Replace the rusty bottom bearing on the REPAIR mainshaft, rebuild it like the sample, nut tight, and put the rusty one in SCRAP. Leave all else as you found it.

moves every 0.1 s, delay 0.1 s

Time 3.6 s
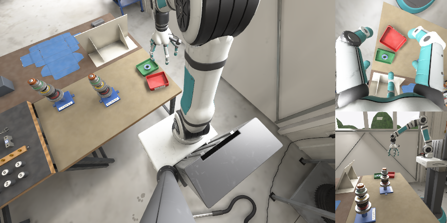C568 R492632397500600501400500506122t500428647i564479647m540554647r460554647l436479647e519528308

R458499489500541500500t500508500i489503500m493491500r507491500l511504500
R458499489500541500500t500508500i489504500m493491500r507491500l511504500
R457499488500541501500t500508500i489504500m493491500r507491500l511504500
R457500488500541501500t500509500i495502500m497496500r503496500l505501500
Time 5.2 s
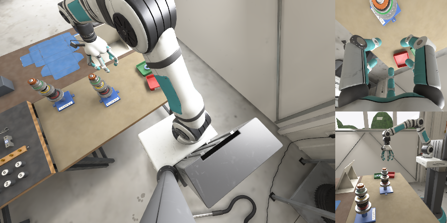C568 R413631377501600500585500553080t500452647i545485647m528539647r472539647l455485647e491538316

R455499487500544501500
R456499488501543501500
R463499490500537500500
R475499493500525501500
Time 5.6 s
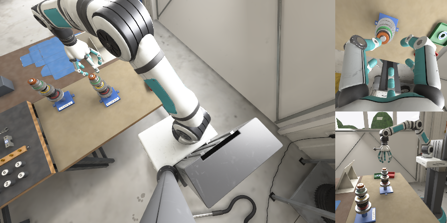C568 R393631372500600500600500492080t500452647i545485647m528539647r472539647l455485647e479545318

R487499496500514501500
R497498498500506501500
hold
hold
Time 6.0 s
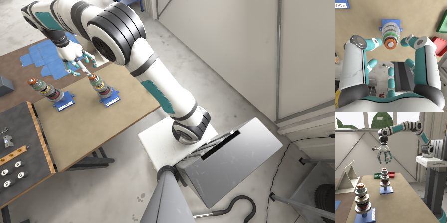C568 R388631371500600500596500473080t500452647i545485647m528539647r472539647l455485647e474549318

hold
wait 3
R503497499
hold
hold
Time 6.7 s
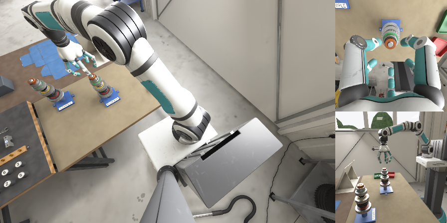C568 R388631371500600500596500473080t500452647i545485647m528539647r472539647l455485647e474549318

hold
R501504500t500502500i498501500m499499500r501499500l502500500
R500510500t500506500i495502500m497496500r503496500l505502500
R500517501t500509500i491503500m495493500r505493500l508503500
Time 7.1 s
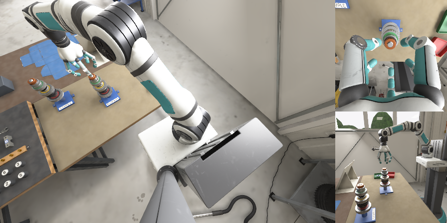C568 R388632371500600500596500473079t500453647i544486647m528538647r472538647l455485647e474549318

R499520501t500511500i489503500m494491500r507491500l510503500
R499522501t500506500i494502500m496494500r504494500l505502500
R499520500t500506500i495502500m497496500r503496500l505502500
R500517500t500504499i495502499m497496499r503496499l505502499
